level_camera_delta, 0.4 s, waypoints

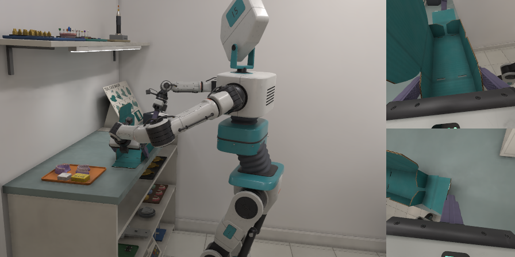R -218 485 1933, -29 91 -30, 2 32 95, 0. L -262 527 1609, 10 62 78, 99 0 -13, 124. Base. Camera 547, 1 24 97, 100 -4 0

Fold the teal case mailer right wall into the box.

R494467455510502498564 L500500501500500500498 B500500500
